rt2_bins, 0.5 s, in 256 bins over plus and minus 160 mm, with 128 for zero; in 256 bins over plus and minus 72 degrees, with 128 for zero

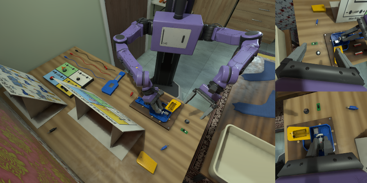R 672 -46 50, 24 52 -82, 91 -42 0, 21. L 690 119 133, 43 -45 -78, -72 -70 0, 94. Base. Camera 1094 -91 707, -62 -11 -78, -19 98 1

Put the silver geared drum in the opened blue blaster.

0 128 128 121 128 128 128 208 128 128 128 128 128 128 0 128 128 128
